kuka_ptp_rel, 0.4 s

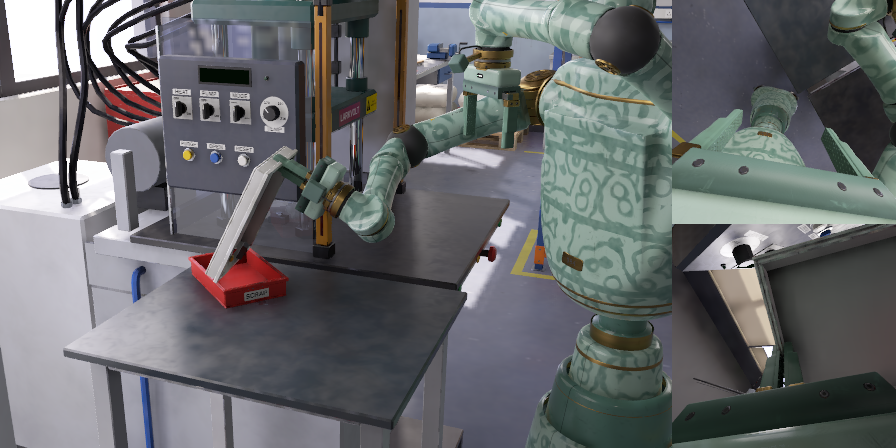R joints 78 23 -92 74 6 -128 60, 670 -254 1118, 65 -61 45, 37 -25 -89, 4. L joints 130 8 -89 98 -93 111 -125, 347 -34 1188, 0 0 -100, 0 -100 0, 110. Torso joints 327. Camera 1129 1093 1471, -37 -87 -32, -92 39 0

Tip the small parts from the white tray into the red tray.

R: PTP_REL {A1 -3.16, A2 -1.71, A3 0.31, A4 -2.21, A5 -4.08, A6 -4.41, A7 3.37}
R: GRIP(0.0)
